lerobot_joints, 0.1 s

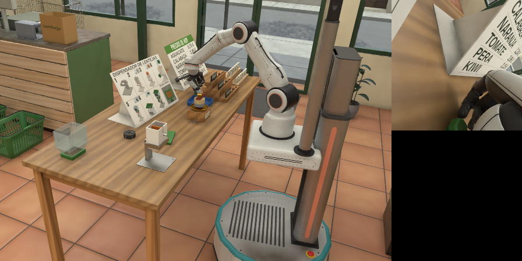R joints 31 39 92 -74 49 55, 551 -465 6, -36 -19 -91, 47 -88 0, 24, tips 24 35 155, 24 99 156, 9 62 106, -14 57 94, -30 55 84. Torso joints 430. Base. Camera 149 1559 851, 17 -86 -47, -97 -22 4
{"j1.pos": 31.3, "j2.pos": 38.6, "j3.pos": 92.2, "j4.pos": -74.4, "j5.pos": 48.9, "j6.pos": 55.0, "grip.pos": 18, "thumb_x.pos": 23.7, "thumb_y.pos": 34.5, "thumb_z.pos": 154.7, "index_x.pos": 23.8, "index_y.pos": 98.8, "index_z.pos": 156.2, "middle_x.pos": 8.8, "middle_y.pos": 61.8, "middle_z.pos": 105.8, "ring_x.pos": -14.0, "ring_y.pos": 57.1, "ring_z.pos": 93.9, "little_x.pos": -30.4, "little_y.pos": 55.3, "little_z.pos": 84.4, "t1.pos": 430.3, "forward.pos": 0.0, "left.pos": 0.0, "turn_left.pos": 0.0}

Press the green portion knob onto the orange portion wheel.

{"j1.pos": 31.3, "j2.pos": 38.6, "j3.pos": 92.2, "j4.pos": -74.4, "j5.pos": 48.9, "j6.pos": 55.0, "grip.pos": 16, "thumb_x.pos": 23.8, "thumb_y.pos": 35.4, "thumb_z.pos": 154.4, "index_x.pos": 23.8, "index_y.pos": 93.8, "index_z.pos": 156.2, "middle_x.pos": 9.1, "middle_y.pos": 61.1, "middle_z.pos": 106.7, "ring_x.pos": -14.1, "ring_y.pos": 57.2, "ring_z.pos": 93.1, "little_x.pos": -29.8, "little_y.pos": 55.0, "little_z.pos": 83.9, "t1.pos": 430.3, "forward.pos": -0.2, "left.pos": 0.0, "turn_left.pos": 0.0}
